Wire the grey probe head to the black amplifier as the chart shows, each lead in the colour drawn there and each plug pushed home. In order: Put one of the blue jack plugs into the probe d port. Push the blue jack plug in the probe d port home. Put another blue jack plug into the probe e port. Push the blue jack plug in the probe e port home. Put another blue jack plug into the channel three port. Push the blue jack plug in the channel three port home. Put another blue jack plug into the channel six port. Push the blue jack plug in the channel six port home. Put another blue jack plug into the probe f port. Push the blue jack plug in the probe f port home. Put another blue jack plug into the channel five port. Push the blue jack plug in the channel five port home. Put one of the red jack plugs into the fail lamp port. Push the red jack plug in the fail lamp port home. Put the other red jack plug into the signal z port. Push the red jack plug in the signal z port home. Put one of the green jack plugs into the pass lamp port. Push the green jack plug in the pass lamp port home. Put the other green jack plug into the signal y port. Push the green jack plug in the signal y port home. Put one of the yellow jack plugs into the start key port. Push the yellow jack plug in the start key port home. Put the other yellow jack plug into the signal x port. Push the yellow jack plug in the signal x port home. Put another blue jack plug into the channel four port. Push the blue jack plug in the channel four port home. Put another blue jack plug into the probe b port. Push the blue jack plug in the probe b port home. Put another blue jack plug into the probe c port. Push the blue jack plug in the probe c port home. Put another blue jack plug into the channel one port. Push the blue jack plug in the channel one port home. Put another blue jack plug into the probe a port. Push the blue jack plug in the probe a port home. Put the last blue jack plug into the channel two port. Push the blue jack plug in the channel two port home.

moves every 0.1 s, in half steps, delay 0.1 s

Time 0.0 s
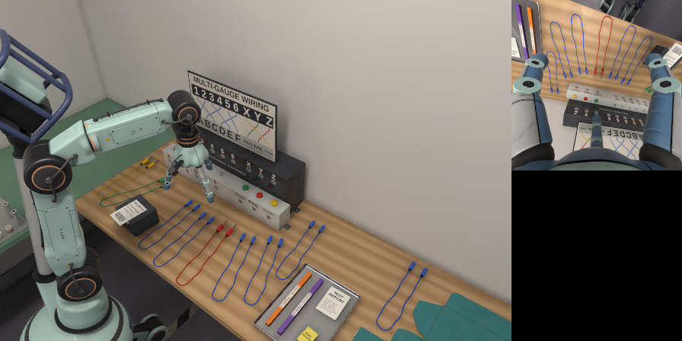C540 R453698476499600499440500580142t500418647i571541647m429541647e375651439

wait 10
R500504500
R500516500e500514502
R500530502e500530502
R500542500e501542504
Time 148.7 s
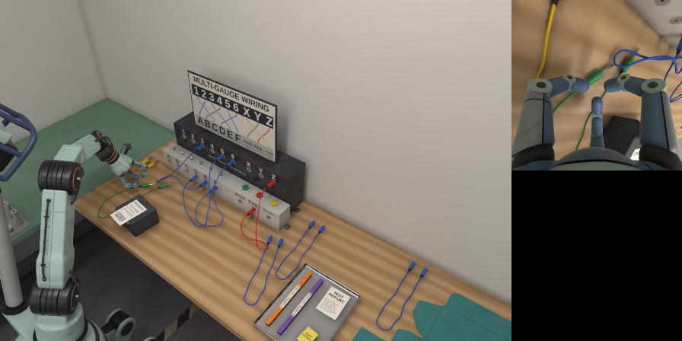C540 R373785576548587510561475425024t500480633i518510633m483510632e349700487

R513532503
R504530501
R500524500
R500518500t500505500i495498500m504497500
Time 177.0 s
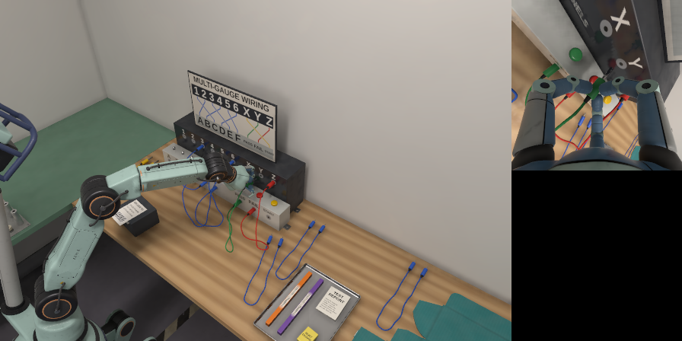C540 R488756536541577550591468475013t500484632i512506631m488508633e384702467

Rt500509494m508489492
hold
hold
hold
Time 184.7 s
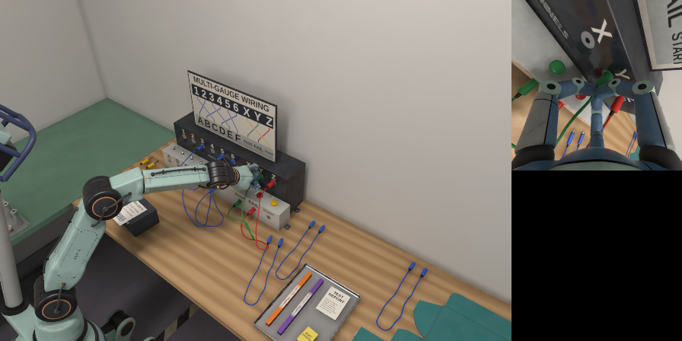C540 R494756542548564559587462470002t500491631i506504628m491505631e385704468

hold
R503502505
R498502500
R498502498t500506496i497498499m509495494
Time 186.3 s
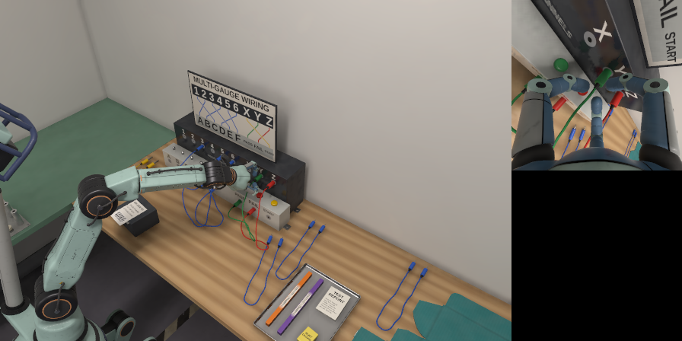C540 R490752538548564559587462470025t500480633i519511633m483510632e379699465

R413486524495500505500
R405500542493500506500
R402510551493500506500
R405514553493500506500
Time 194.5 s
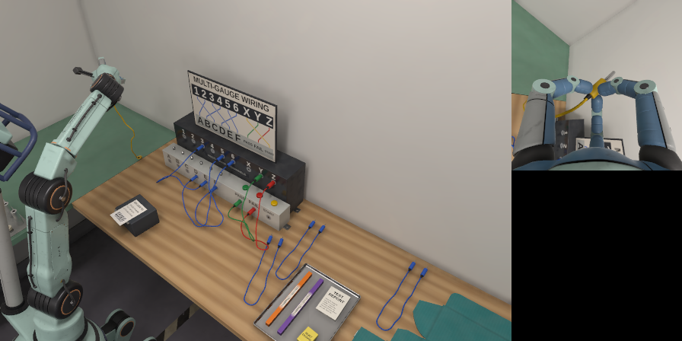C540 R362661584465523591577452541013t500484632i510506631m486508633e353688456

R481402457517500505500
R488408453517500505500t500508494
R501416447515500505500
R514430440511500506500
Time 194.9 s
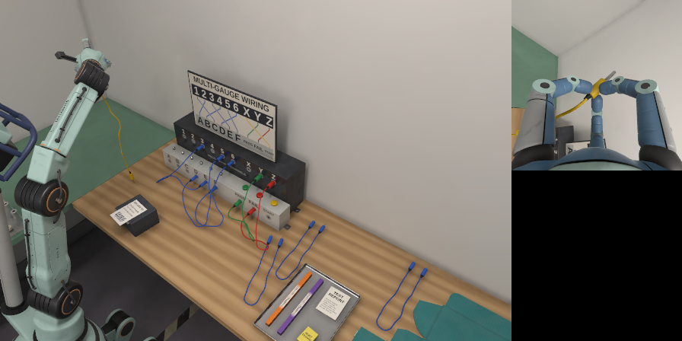C540 R359640574465510593579450535013t500484632i511506632m486508633e352687453

R523450442509500504500
R528468449i499500500
R533480452504498501500t500509494i498499500m511488489
R539486453t500510493i497499498m512488487
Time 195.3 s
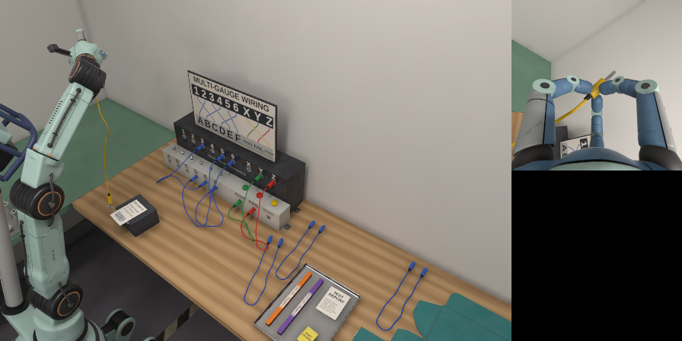C540 R365629562465504593580450533013t500485632i511506632m486508633e350686451

R542492455i496498498m513487487
R544498456m512488488
R546502456i497499499
R546502456
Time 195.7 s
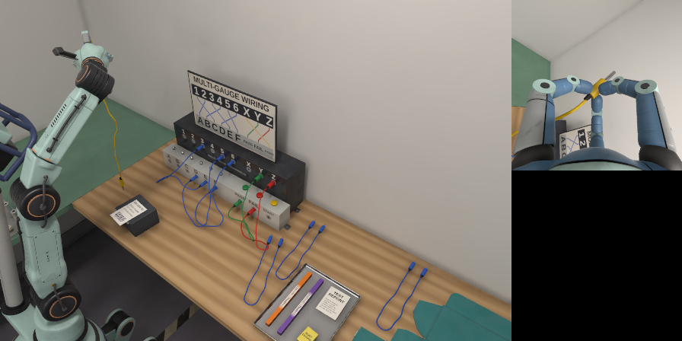C540 R374628551464503593581450533013t500485632i510506631m486508633e349686451

R546502456i499499500
R546502456
R548502455
R548502455
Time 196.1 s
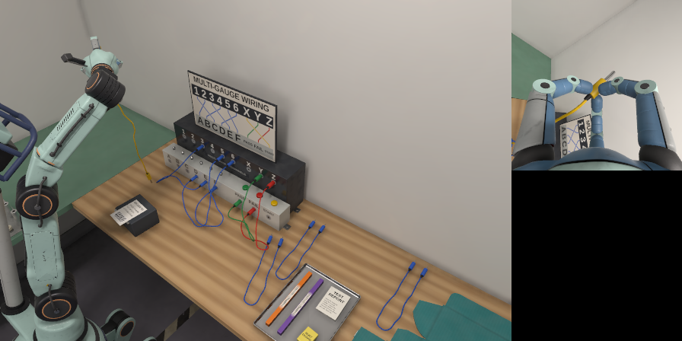C540 R384628541464503593581450532013t500485632i510506631m486508633e352687453

R548504457500500500500i499500501m512487487
R544502458
R529502473
hold
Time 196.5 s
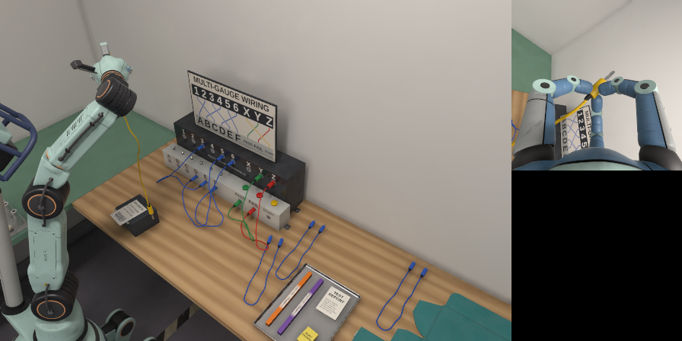C540 R393628531465503593581450532013t500485632i510506631m486508633e357688454

Rt499508494i500500501m510489489
Rt500506496i501501501m509490492
hold
R502500500t500507495m510490490
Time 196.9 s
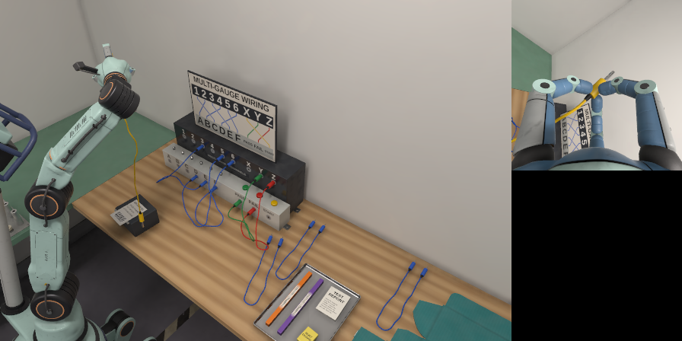C540 R394628531464503593581450532013t500484632i510506632m486508633e357688454

hold
R502500498500502500500
R515500485
R534500466500502500500
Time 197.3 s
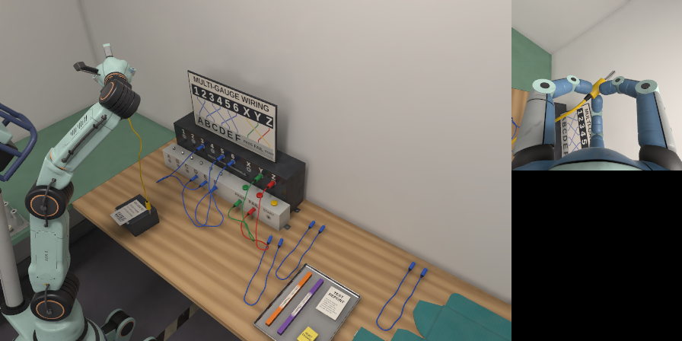C540 R394628531465503594581450532014t500484632i511506632m486508633e358688454

R548502455500504500500
R546500454500506500500t500508495i499499500m510489490
R544500454500506500500t500509494i497498499m511488489
R546500454500508500500t499510493i496497498m512488487
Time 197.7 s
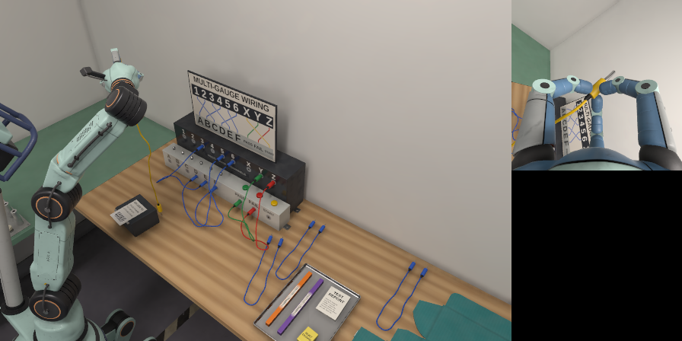C540 R404628521469503595582450529014t500484632i511506632m486508633e365690452

R546500454500510500500m512488488
R544500454500512500500t499508494i498499499m510489489
R544500454500514500500t500506496i500500501m508490492
R544502454500518500500t500507496
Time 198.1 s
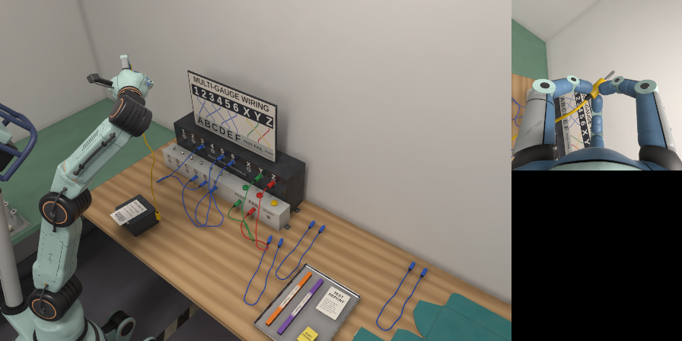C540 R414628510477503597584450522013t500484632i510506632m486508633e371691448

R544504454500520500500t500508495m510490491
R542508455498520500500m510490490
R544516454498522500500
R544526456496524499500m509490491
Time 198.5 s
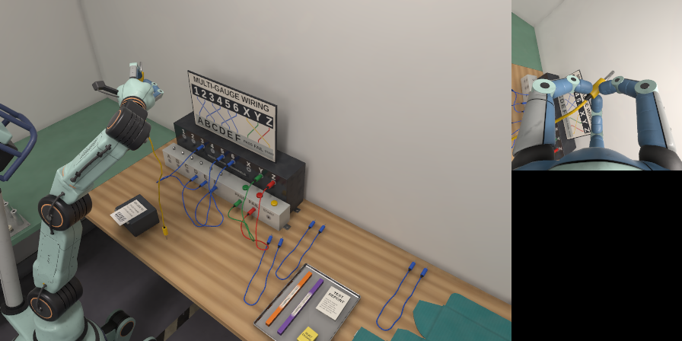C540 R424630500491504600586451509013t500484632i511506632m486508632e369690446

R546542454492528500500i499499499m510489490
R551558449488532500500t500509494i497499498m511489489
R551574449486534501500t499510493i496498497m512488488
R546584454484532503500
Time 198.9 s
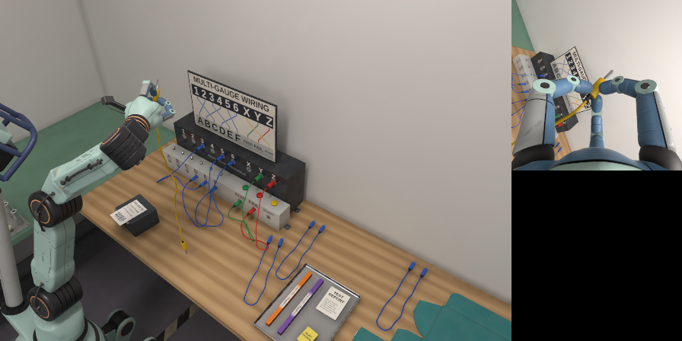C540 R435640489513510599587450493013t500485632i511506632m486508632e360688449

R542588457482530504500m512488489
R542590457482528504500t499509494i498499500m511488489
R544588458483524506500
R544590458483522508500
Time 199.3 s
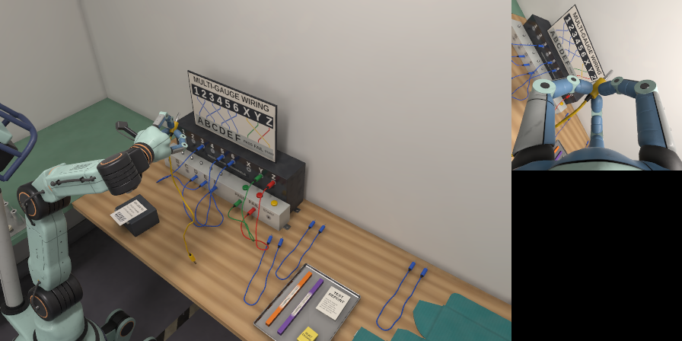C540 R445660479533521592585451481012t500485632i510505631m486508632e353687453

R544588458483522508500
R540588459483522508500
R542588457485520507500
R542588457486520509500i500499500
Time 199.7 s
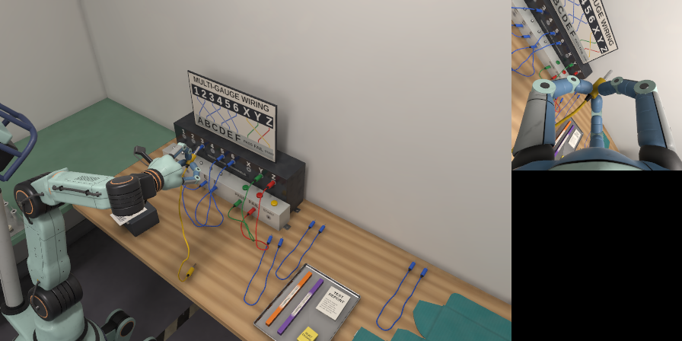C540 R455680470545532583584453473012t500485632i510505631m486508632e352687454

R544590456486520509500
R543588460486518509500
R540584477486516509500t499510493m511487488
R538582496486514511500
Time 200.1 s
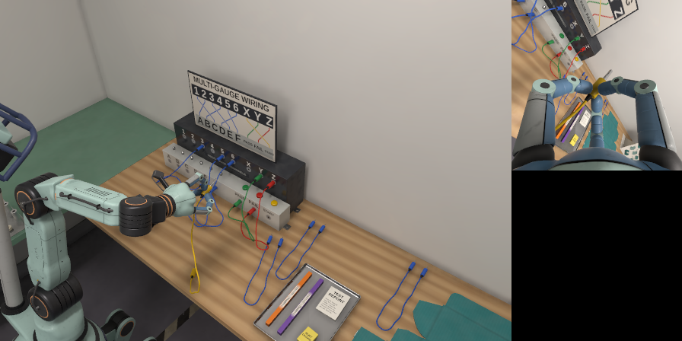C540 R464700461553543573583456466012t500485632i510505631m486508632e353687453

R533578532486508511500
R529570561486504511500
R526568576486502511500
R527568580486500509500
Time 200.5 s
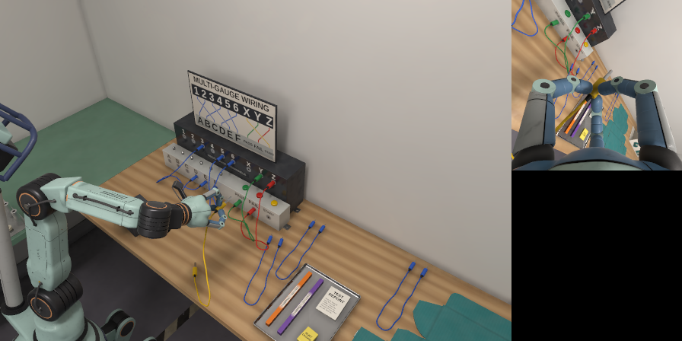C540 R472717469552555565585459466012t500485632i510505631m486508632e355687453

R527568580488500509500i500500501
R527568580488500511500
R527570580488500511500
R529574580488500511500
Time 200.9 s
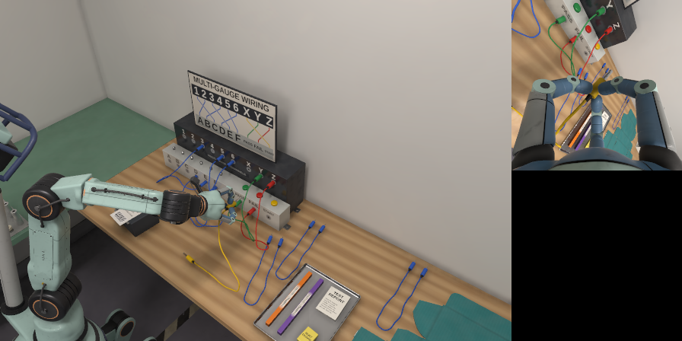C540 R477733486548565559588462471012t500485632i510505632m486508632e361689453

R527578572490502510500
R526582564491502508500
R526590558493500506500
R527594550495500505500
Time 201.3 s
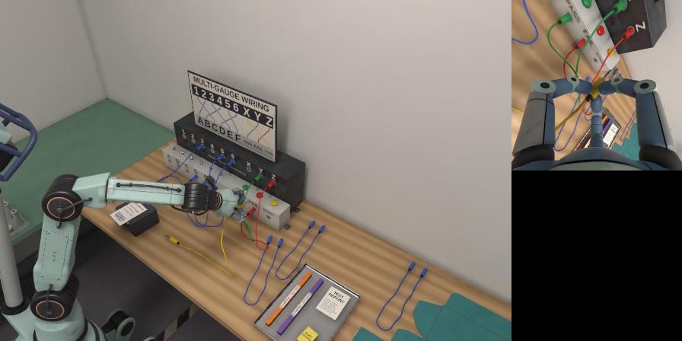C540 R483751501544572553590466473013t500485632i510505632m486508632e371693456

R525598540495500505500
R523596530496500503500
R523588520496500503500
R525574511t500510494i490495491m514492491
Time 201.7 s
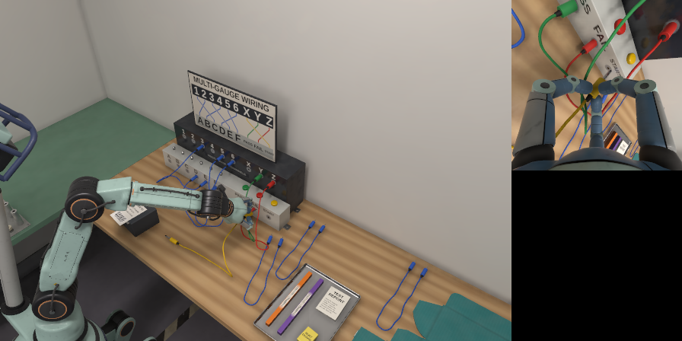C540 R488772509541576551591468475013t500485632i511505632m486508632e382699460

R528556498t500509495i491495492m513493492
R532542487500500500500t500507496i494497495m510494494
R522522487t500507496i496498498m510493493
hold
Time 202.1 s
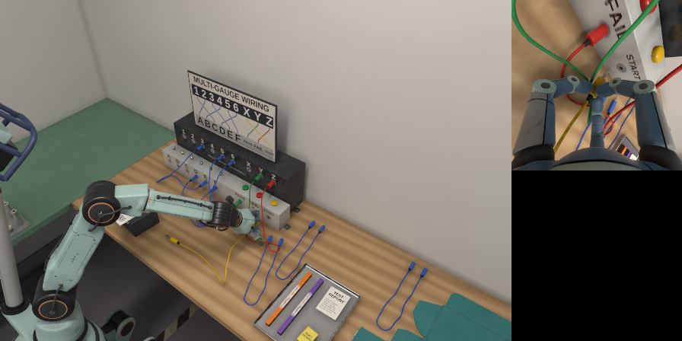C540 R494783508540577550592468475010t500485632i508504628m488509633e389704461

R502500500
hold
R500500500
hold
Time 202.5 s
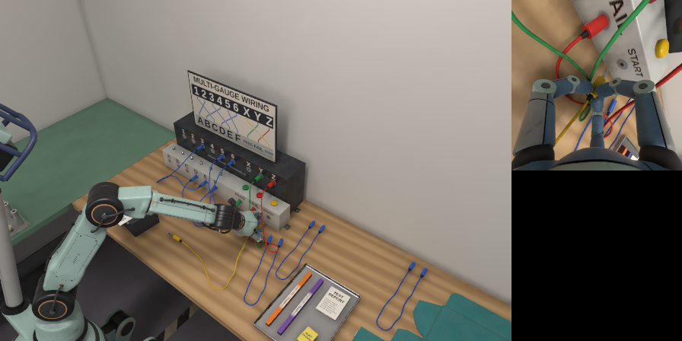C540 R495784508540577550591468475010t500485633i508504628m488509633e389704461

hold
hold
hold
R505496503504502497500
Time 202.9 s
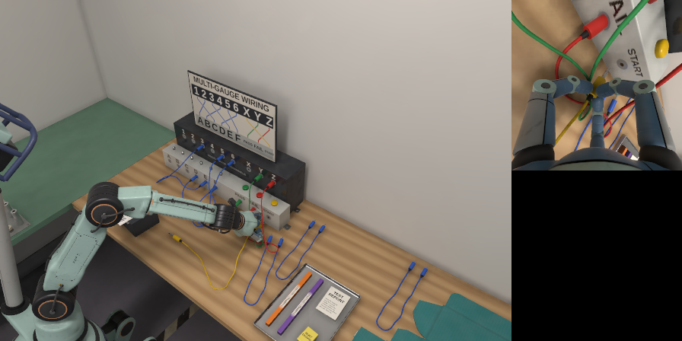C540 R495784508540576550591468475010t500485633i508504628m488509633e389704461

R507492505507504494500
R507492503507504494500
R507494503505502495500
R507494503505502495500
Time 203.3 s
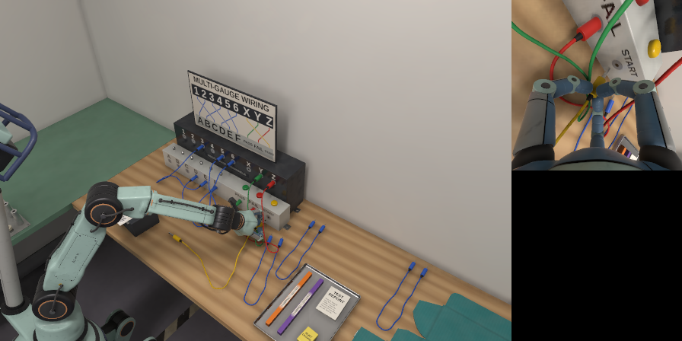C540 R496782509544573552590466472010t500485633i508504628m488509633e389703460

R505496503
R505496505
R508500507502500500500
R508500509
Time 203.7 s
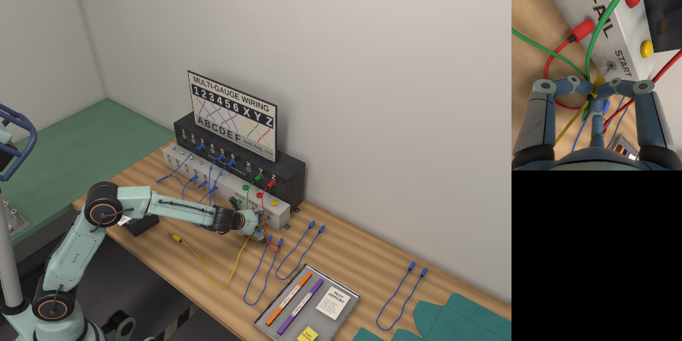C540 R497781510546571553589465470010t500485633i508504628m488509633e389704461

R506500507
R503500505
hold
hold
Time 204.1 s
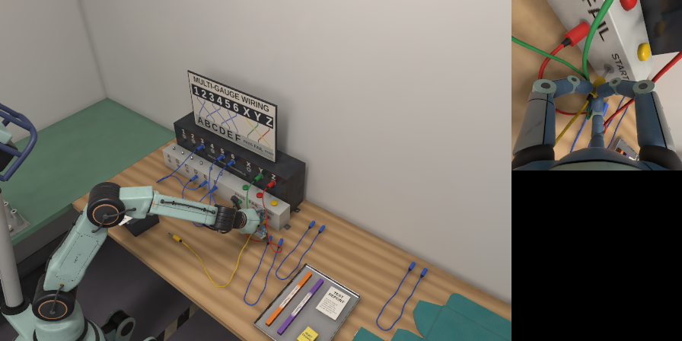C540 R499781511546571554589465470010t500485633i508504628m488509633e390704461

hold
hold
hold
R500502502505502495500t500508496
R500506502509504492500t500508495i496498498
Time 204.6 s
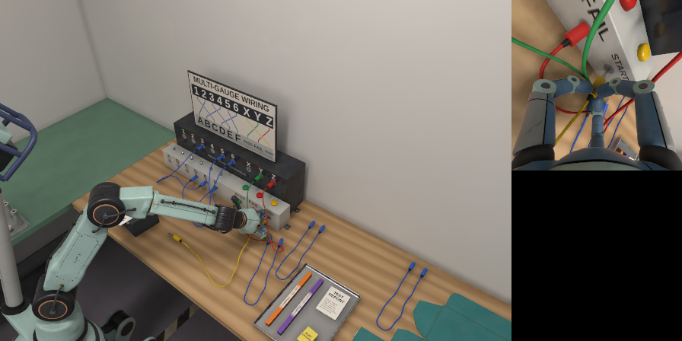C540 R499781511546570554589465470010t500485633i508504628m488509633e390704461

R500506502507504494500i495498498m510492492
R503502504504502497500t500508495
R504502507504502497500
R506504509503502495500
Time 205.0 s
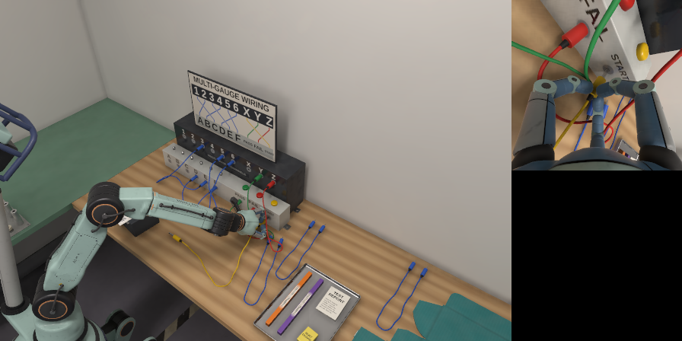C540 R499782512550566556586463466010t500485633i508504628m488510633e390704461

R508504509503502495500
R508504511505502495500t500509494i494497497m512491491
R506502511504502497500t500510494i494497497m513490490
R504502507t500512492i493497496m514489488
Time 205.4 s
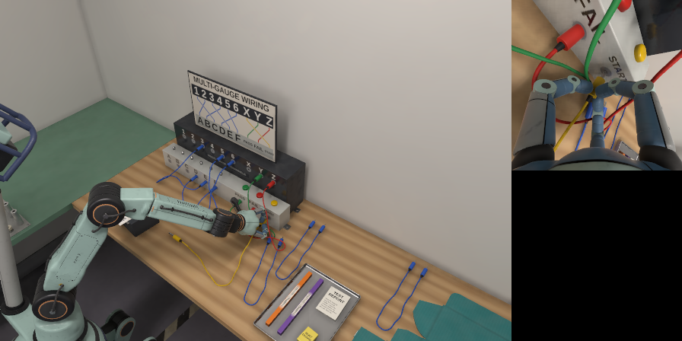C540 R500783513553562557585461463009t500485633i507503628m488509633e390705462

hold
hold
hold
R498502500
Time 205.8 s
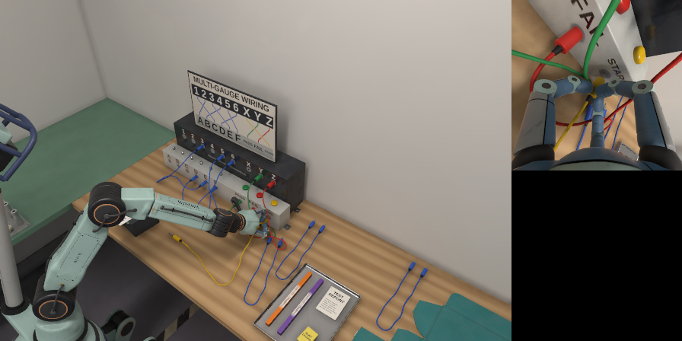C540 R500783514554562557584461463009t500485633i506503628m488510633e390705462

R496502499
Rt500508494i497499498m510492491
Rt500501498i504503503m502496497
Rt500496500i510506505m496499499
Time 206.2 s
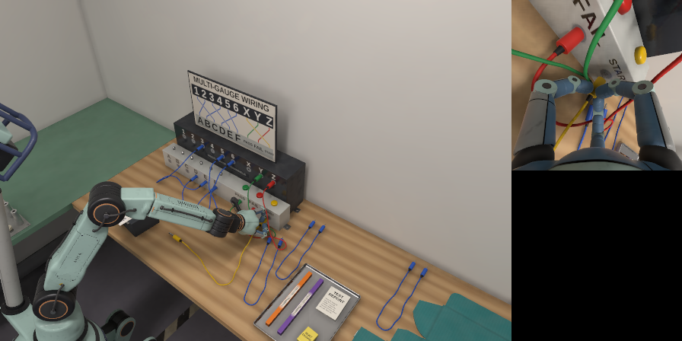C540 R500783514554562557584461463009t500485633i506504627m488510633e390704462

Rt500495500i511506506m495500499
Rt500495499m494500499
hold
Rt500499500i501501500m499500500
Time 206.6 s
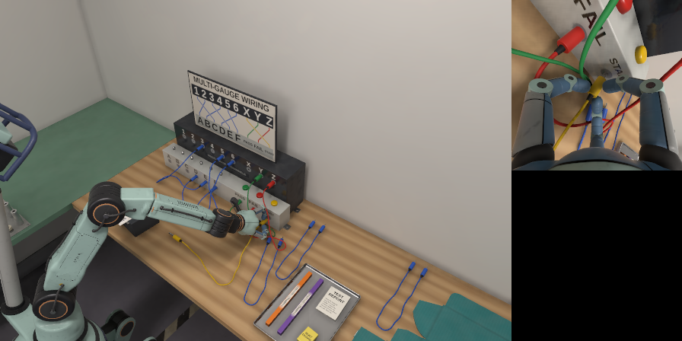C540 R500783514554562557584461463023t500480632i516509633m483510632e390704462

R500500500
R495502495500496500500t500501501
R492502489500492500500t500501500
R489506488500490500500
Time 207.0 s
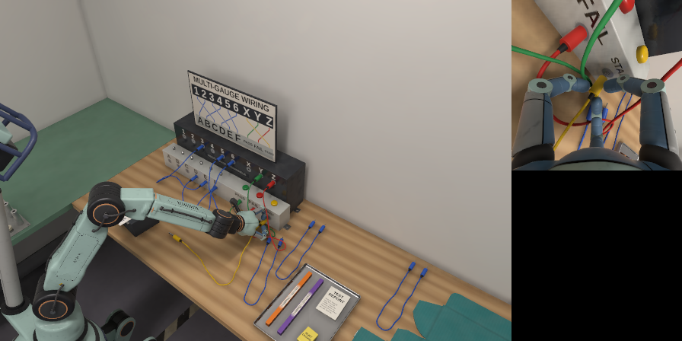C540 R499783513552562559585461466023t500480633i517510633m483510632e390704461

R490508490500492500500
R494506493
R499502496500498500500
hold
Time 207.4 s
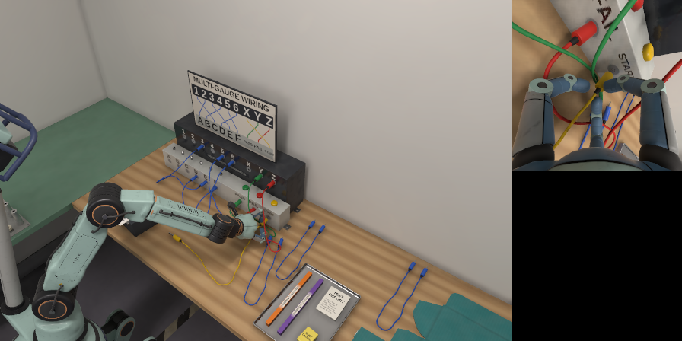C540 R498784511550562561587461469023t500481633i517510633m483510632e390704460

Rt500505500i496497500m504498500
hold
Rt500505500i496497500m504498500
Rt500504500i501500499m504498500
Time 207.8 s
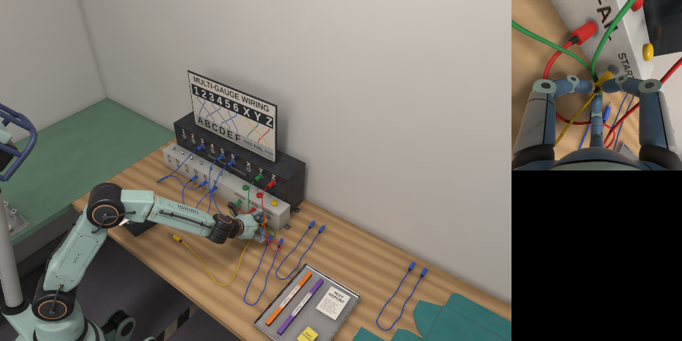C540 R498784511550562561587461469016t500485633i515508633m486508632e390704460

Rt500504500m504498500
Rt500504500m504497500
Rt500505500m504497500
Rt500505500m504497500
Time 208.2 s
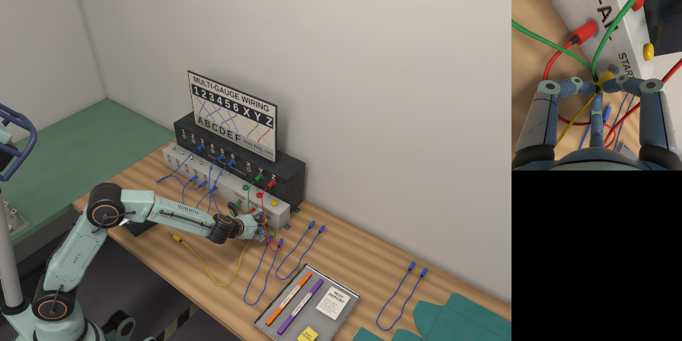C540 R498784511550562561587461469010t500490633i516509632m490506633e390704460

Rt500502498i497499499m503498498
R500500502t500505496i492496496m507495494
Rt500509493i487493492m512492490
hold
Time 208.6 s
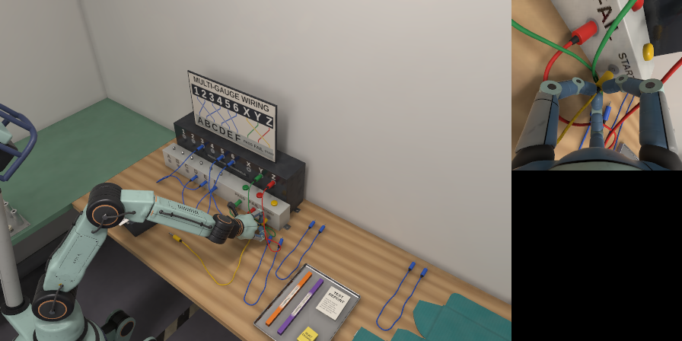C540 R497784511550562561587461469008t500491633i514508632m491505632e390704460

Rt500506496i492496496m508495494
Rt500503498i496498499m505497497
hold
R500500502
R503500504t500504497
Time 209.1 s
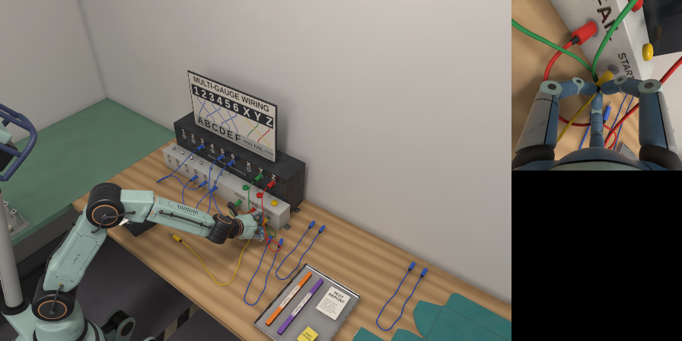C540 R497784511550562561587461469007t500491633i513508631m491505633e390704460

R506500507
R506500509
R508502511
R509502512
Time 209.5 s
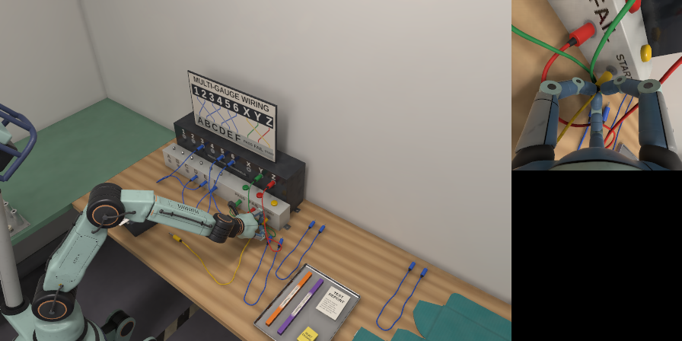C540 R498784512550562561587461469007t500491633i512507630m490505633e391704460

R509504514t500505497i496498499m508496495
R511504514
R513504516t500507496i495497498m509496494
R514504518
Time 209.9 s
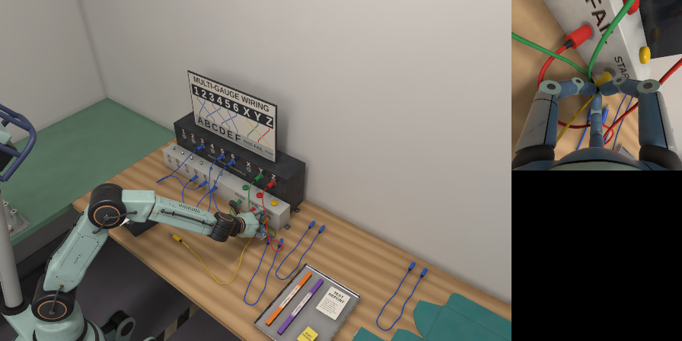C540 R499784513550562561587461469007t500491632i512507630m490505633e392705461

R512504516i494496497m510495493
R511504514t500508496i493496497m511495493
R509504512t500509495i492495497m512494492
hold
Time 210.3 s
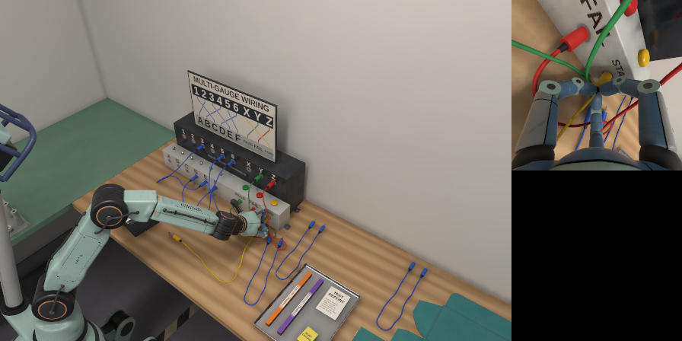C540 R500784514550562561587461469006t500491632i512507629m491505632e392706461

Ri491495496m513494491
Rt500510494i491494495m513493490
R506504511
R501504506i490494494m514493489
R498504500m514493490
R496504499t500506496i493495497m510495493
Rt500498499i498498501m502499498
